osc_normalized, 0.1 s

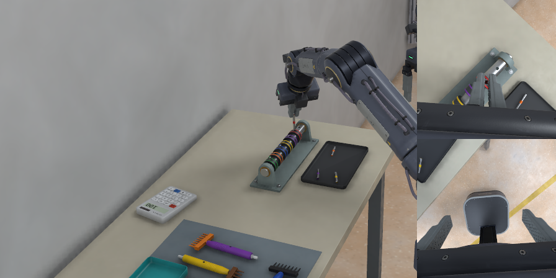R 444 -33 250, 0 0 -100, 0 -100 0, 110. L 733 203 133, 46 -9 -88, -18 -98 0, 6. Camera -886 1056 1032, 83 -30 -47, -38 -92 -9

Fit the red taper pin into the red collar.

[0.000, 0.000, 0.000, 0.000, 0.000, 0.000, -1.00, 0.001, 0.000, -0.013, 0.007, -0.006, 0.000, 1.00]
